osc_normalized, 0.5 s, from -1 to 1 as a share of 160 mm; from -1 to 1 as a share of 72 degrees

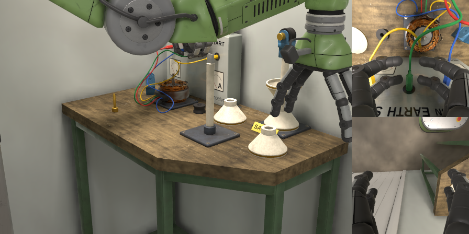R 404 -335 174, 0 0 -100, 0 100 0, 126, tips 18 -74 147, 18 74 147, -18 74 147, -18 -74 147. L 626 285 142, 1 0 -100, -1 100 0, 24, tips 18 20 131, 18 -20 130, -18 -20 131, -18 20 130. Base. Camera -228 -788 451, 56 76 -34, 80 -60 -1

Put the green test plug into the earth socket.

[0.000, 0.000, 0.000, 0.000, 0.000, 0.000, -1.00, 0.000, 0.000, 0.000, 0.000, 0.000, 0.000, 0.000, 0.000, 0.000, 0.000, 0.000, 0.000, -0.017, 0.000, 0.145, 0.000, 0.000, 0.000, 0.62, 0.000, 0.000, 0.000, 0.000, 0.000, 0.000, 0.000, 0.000, 0.000, 0.000, 0.000, 0.000, 0.000, 0.000, 0.000]
